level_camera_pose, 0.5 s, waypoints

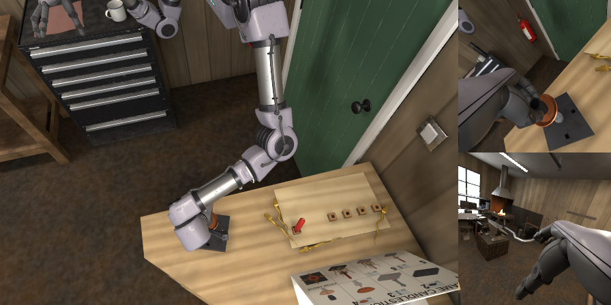R -519 562 777, 1 83 -56, -70 -40 -60, 96, tips 15 -12 123, 26 105 124, 5 106 125, -16 106 122, -40 102 103. L -85 937 313, -1 100 0, -4 0 -100, 21, tips 15 -29 124, 22 -65 125, 5 -64 125, -12 -43 56, -28 -40 51. Base. Camera 1100, -1 85 52, 100 1 0
R370640444501583444430460440096t500500500i500500500m500500500r500500500l500500500 L479734328499600500496500400021t500500500i500500500m500500500r500500500l500500500 B500500500

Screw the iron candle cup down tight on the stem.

L479734328500600500480500402020i500499500m500500501
